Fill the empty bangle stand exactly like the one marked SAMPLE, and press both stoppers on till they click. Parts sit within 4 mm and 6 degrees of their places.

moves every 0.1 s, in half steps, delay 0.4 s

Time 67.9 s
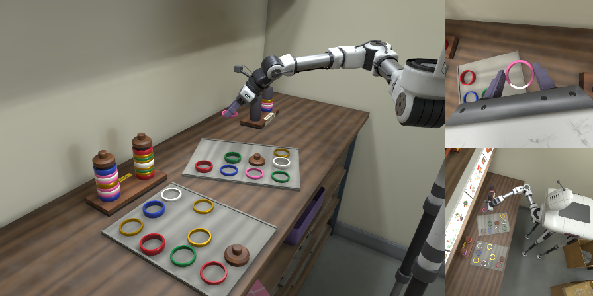C527 R510609540437577514521500598059e635555537

R555480594500502500500
R556488596
R556494596500502500500
R556500596
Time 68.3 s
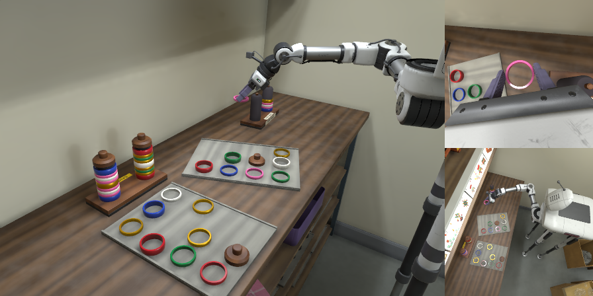C527 R523600562437577514521500598059e648555535

R555502594
R556504596500502500500
R556504596
R555504594
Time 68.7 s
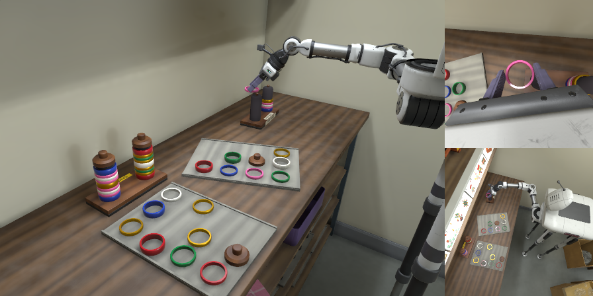C527 R534598580437577514523500597059e653558534

R555504593
R547504578502502499500
R535502557
R520502535
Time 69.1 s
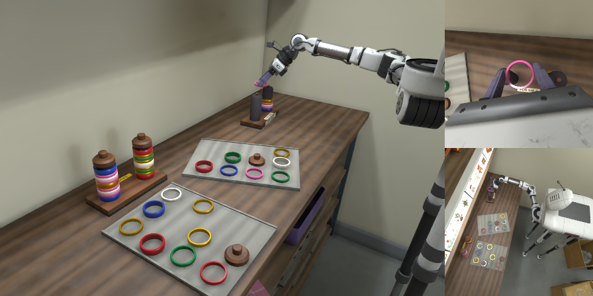C527 R547599603437576515523500597059e651564535

hold
hold
hold
hold
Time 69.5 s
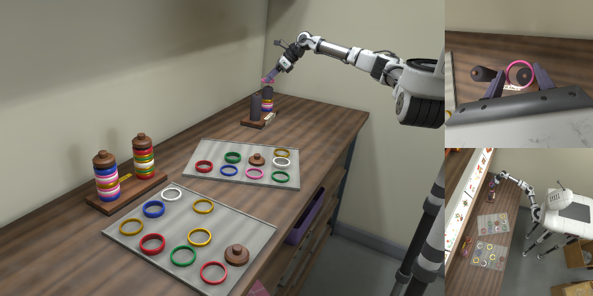C527 R555599616437577515524500597059e647565536

R500518500
R500536500
R500550500
R500556500
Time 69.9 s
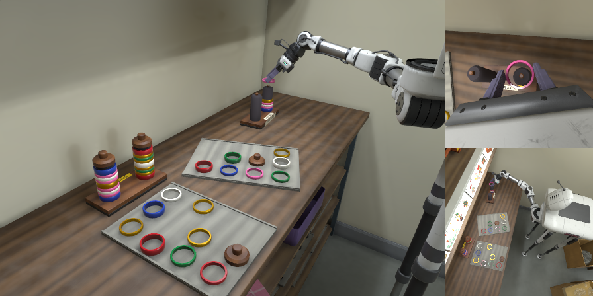C527 R555600617438577516524500597059e646566536

R500558500
R500554500
R500542500
R500528500
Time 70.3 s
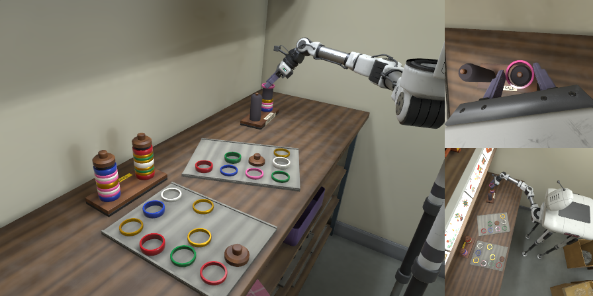C527 R555609617438577516524500597059e647571536

R499516498
hold
hold
hold
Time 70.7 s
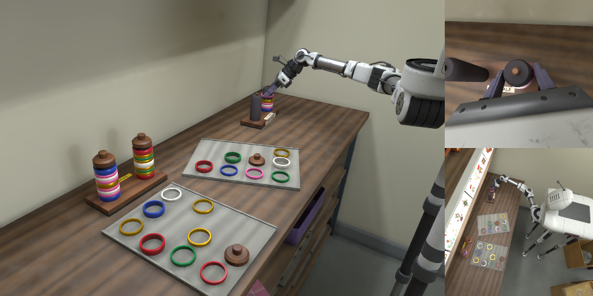C527 R555618617438576516524500597059e647575536

R500498500500500500510
hold
hold
hold
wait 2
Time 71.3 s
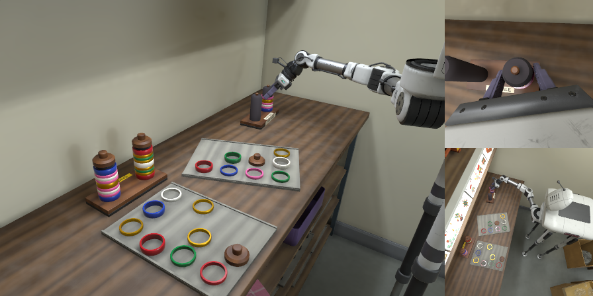C527 R555619617438577516524500597063e647576536

R500486500
R501462502
R499432498
R498408494
R486410473
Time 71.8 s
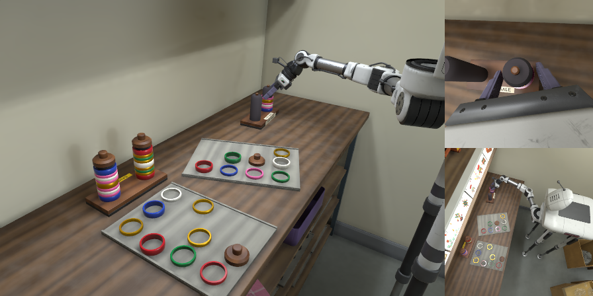C527 R555619617438577516524500597069e647576536

R466436440498498501500
R455468415498494501500
R449488406500494500500
R448496402500494500500
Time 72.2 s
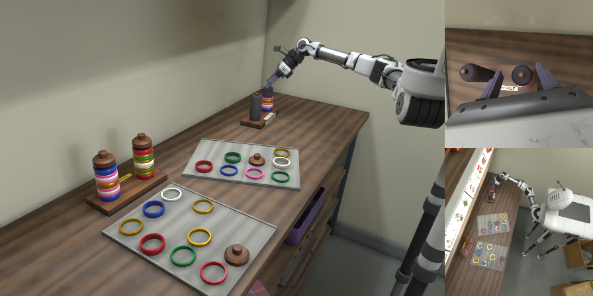C527 R554601615438576516524499597069e648566536

R447500400500494500500
R448500402500494500500
R448502402
R448504402498494501500
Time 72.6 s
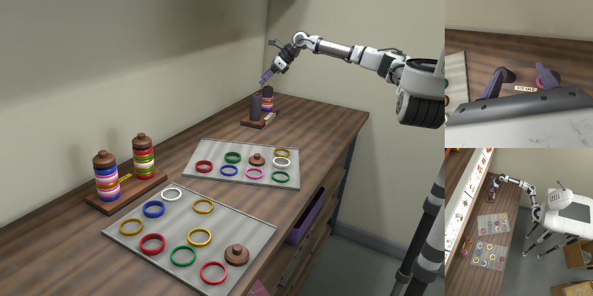C527 R545597598437577514521500598069e652563535

R448508402498494501500
R448512402500494500500
R448514402500494500500
R448516402500494500500
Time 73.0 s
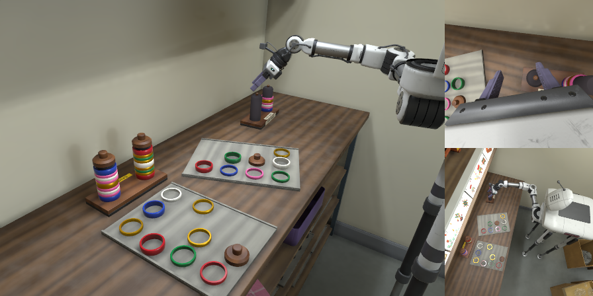C527 R533597576437577512518499598069e654559534

R448520404
R448522402498496501500e453482505
R448522404498494501500
R448522404500494500500
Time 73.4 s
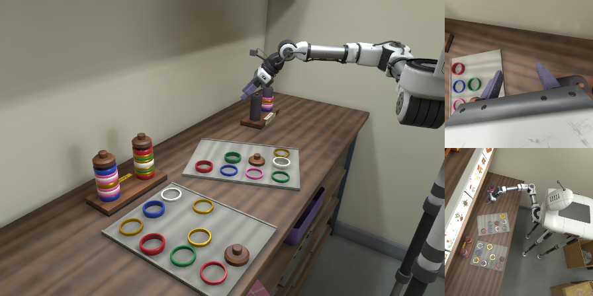C527 R521600553436577509513499599069e648555535

R450524403500494500500
R448524404500494500500
R448524404500494500500
R448524404500496500500
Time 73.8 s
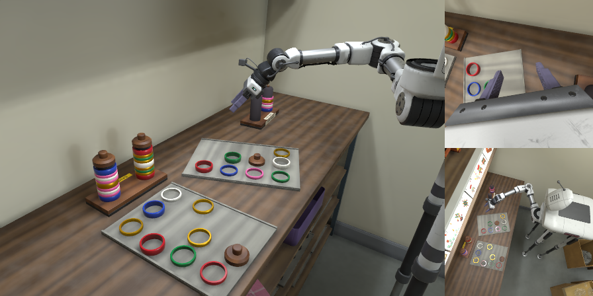C527 R510605532436577506510500600069e637552536

R450524403500496500500
R450524403500494500500
R448524404500494500500
R449522406500496500500e416514481
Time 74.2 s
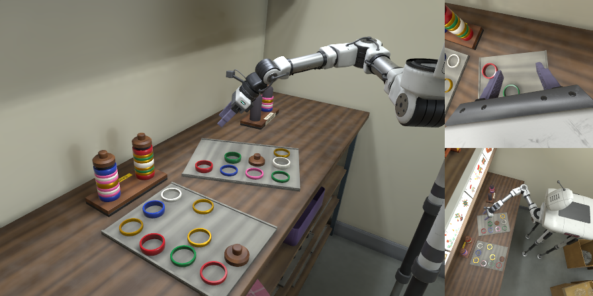C527 R498610511436577504506500600069e622553536

R448522404500496500500e410512472
R448524404500494500500e413518469
R448524404500494500500e413522463
R449522406501494502500e415520457
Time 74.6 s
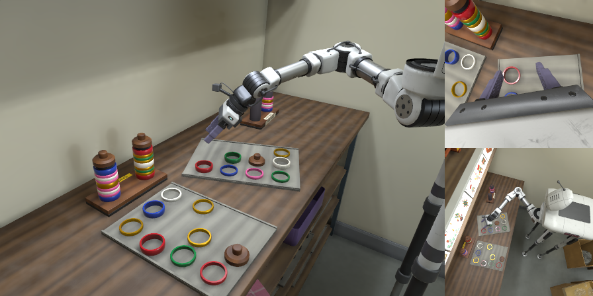C527 R487615490436577501502500600069e604557533

R450524403
R451524405500496500500
R452524407500494500500
R457520422
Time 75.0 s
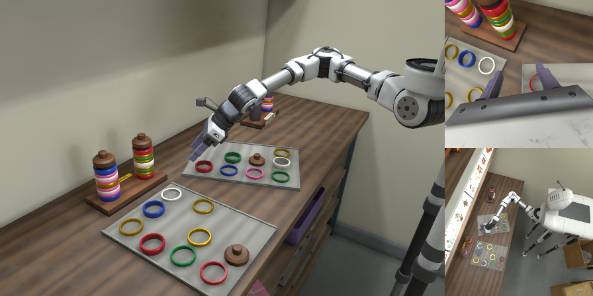C527 R478620472436577499498500600069e589560528

R470514443500498500500
R483508466500498500500
hold
hold
